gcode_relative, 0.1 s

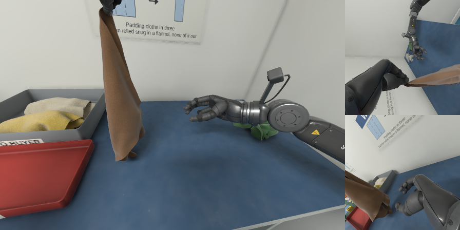R 577 -135 936, -3 94 -34, 100 3 0, 32, tips 15 22 124, 23 69 125, 6 70 125, -10 40 66, -21 40 59. L 568 48 1169, 60 -5 -80, 9 100 0, 0, tips 15 -48 124, 25 -49 125, 6 -51 127, -10 -43 56, -22 -42 51. Base. Head -10 12. Camera 285 -18 1131, 82 -17 -55, -16 -98 6

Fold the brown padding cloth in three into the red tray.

T1 G91 G1 X0.4 Y1.9 Z-0.2 A0.1 B0.3 C0.5 S27.0
T1 M100 (thumb) 0.6 4.9 -1.0
T1 M100 (index) 0.0 -3.1 -0.5
T1 M100 (middle) 0.0 -2.3 -0.5
T1 M100 (ring) 0.0 0.0 -0.9
T2 G91 G1 X-0.1 Y-0.4 Z1.0 A-0.1 B-0.6 C-3.5 S0.0
